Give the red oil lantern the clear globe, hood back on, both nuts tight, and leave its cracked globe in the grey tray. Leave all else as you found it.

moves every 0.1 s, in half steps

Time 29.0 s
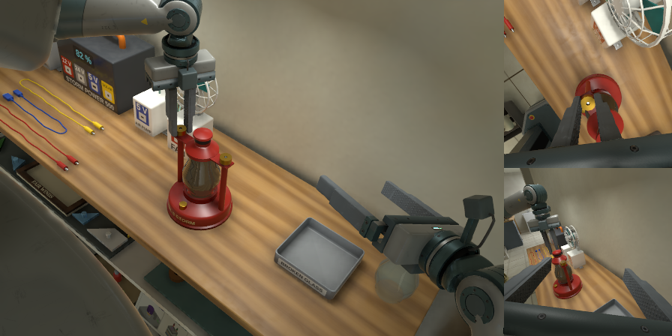C542 R555620376461524589590530532128e592649244 L478651440500600500582500557023e394595431

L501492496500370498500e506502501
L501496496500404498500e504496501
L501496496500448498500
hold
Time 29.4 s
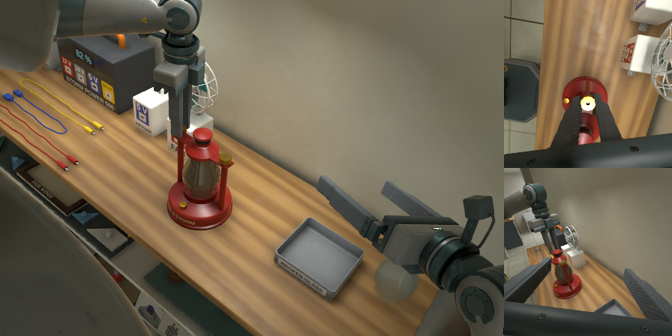C542 R555620375461524589590530532128e592649244 L478651440500600500533500594023e394595431

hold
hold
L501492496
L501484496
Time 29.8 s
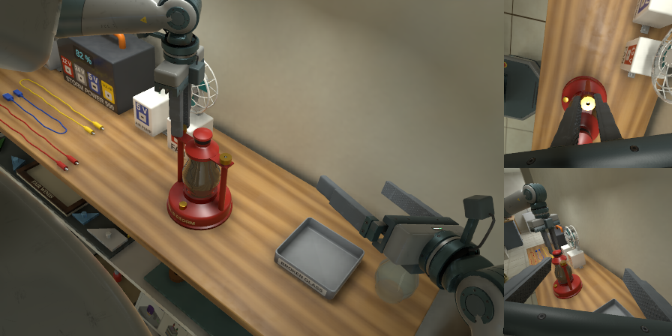C542 R555620375461524589590530532128e592649244 L478650440500600500531500595023e394595431

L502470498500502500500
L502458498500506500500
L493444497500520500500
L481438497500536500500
